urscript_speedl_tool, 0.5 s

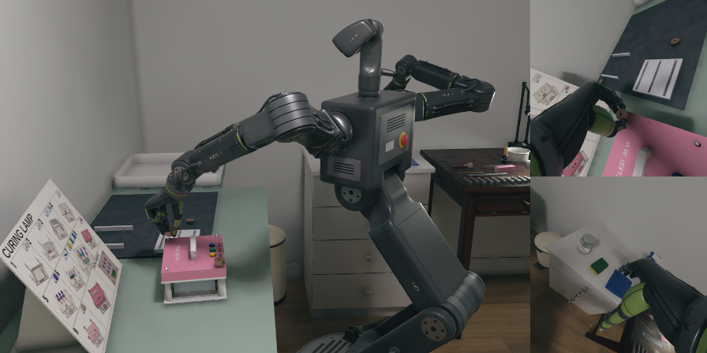R 491 403 2044, -1 100 2, -17 -2 99, 96, tips 15 -12 123, 21 106 124, 4 106 125, -13 107 122, -28 104 102. L -261 544 1223, -1 100 0, 79 1 -61, 16, tips 16 -31 124, 24 -63 125, 6 -62 125, -10 -43 56, -22 -42 51. Base. Camera 661, -1 31 95, 100 2 0

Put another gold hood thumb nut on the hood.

speedl(in_tool([0.000, 0.000, 0.000, 0.00, 0.00, 0.00]), a=5) # right
rq_move(0) # right
set_thumb([0.000, 0.000, 0.000]) # right
set_index([0.000, 0.000, 0.000]) # right
set_middle([0.000, 0.000, 0.000]) # right
set_ring([0.000, 0.000, 0.000]) # right
set_little([0.000, 0.000, 0.000]) # right
speedl(in_tool([0.000, 0.004, 0.017, 0.00, 0.00, 0.00]), a=5) # left
rq_move(253) # left
set_thumb([0.000, 0.000, 0.000]) # left
set_index([0.000, 0.000, 0.000]) # left
set_middle([0.000, 0.000, 0.000]) # left
set_ring([0.000, 0.000, 0.000]) # left
set_little([0.000, 0.000, 0.000]) # left
set_base([0.000, 0.000, 0.000])
